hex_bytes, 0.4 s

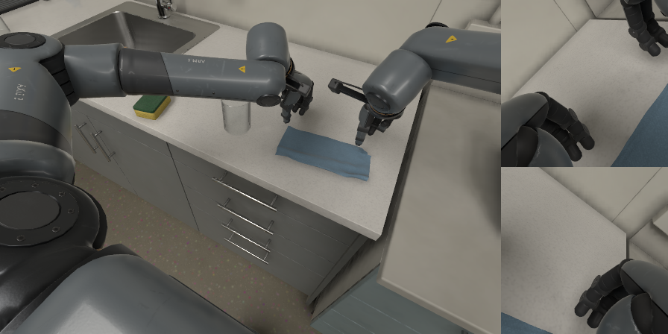R 268 435 443, -2 100 -1, 60 2 80, 33, tips 16 21 123, 26 72 125, 6 70 125, -13 40 66. L 108 432 511, -2 100 -1, -68 -2 -74, 33, tips 16 -22 123, 26 -72 125, 6 -70 125, -13 -40 66. Camera 489, 0 79 62, 100 0 0

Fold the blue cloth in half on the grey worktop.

8328028257C8826B64A598008008007FA7F87F38008008008008008008207DE7F280E7FCAFCA8A7FF7EE80E800800800800800800800800800
